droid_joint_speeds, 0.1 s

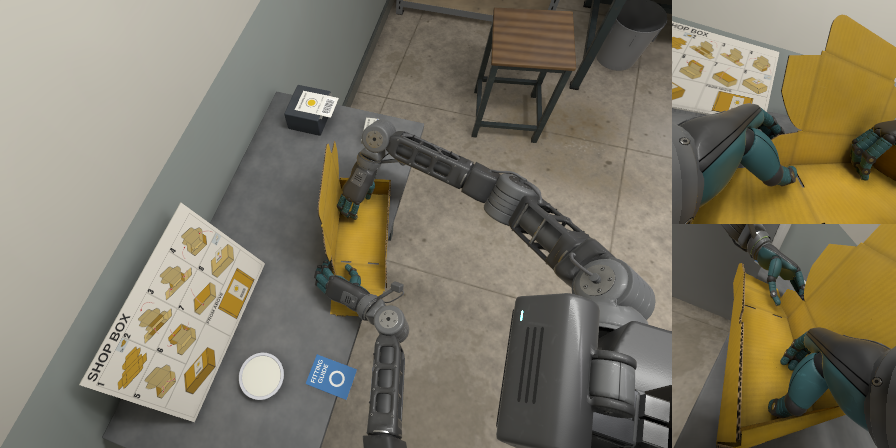R joints 42 47 -22 58 86 -89 -81, 580 -454 817, 2 0 -100, 30 95 1, 57, tips 14 10 124, 21 82 125, 4 82 125, -15 83 121. L joints 53 -4 -87 72 156 53 -42, 574 -257 837, 43 -71 -56, -90 -28 -33, 44, tips 15 -22 124, 20 -78 125, 4 -84 125, -12 -86 122. Torso joints 278. Base. Camera 347 133 1973, 22 -40 -89, -94 -34 -8

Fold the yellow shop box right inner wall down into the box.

[0.00, 0.00, 0.00, 0.00, 0.00, 0.00, 0.00, 0.56, 0.000, 0.000, 0.000, 0.000, 0.000, 0.000, 0.000, 0.000, 0.000, 0.010, 0.001, 0.000, -0.21, 0.12, 0.18, 0.09, -0.29, -0.13, 0.56, 0.86, -0.010, 0.133, 0.023, 0.006, -0.061, 0.007, 0.000, -0.012, 0.006, 0.000, 0.013, 0.000, 0.000, 0.000, 0.000, 0.00]
